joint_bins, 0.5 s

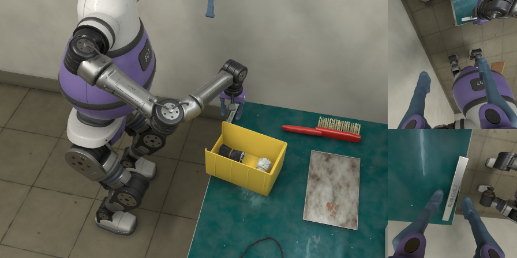R joints 65 16 -78 81 -113 90 -21, 504 -57 31, -2 1 -100, -99 12 2, 40. L joints 118 31 -86 104 -62 101 -103, 394 111 382, 0 0 -100, 0 -100 0, 100. Torso joints 194. Camera 716 -1419 1423, -17 66 -73, 97 24 -1

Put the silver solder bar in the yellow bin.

125 127 126 125 126 124 127 102 128 128 128 128 128 128 128 255 128
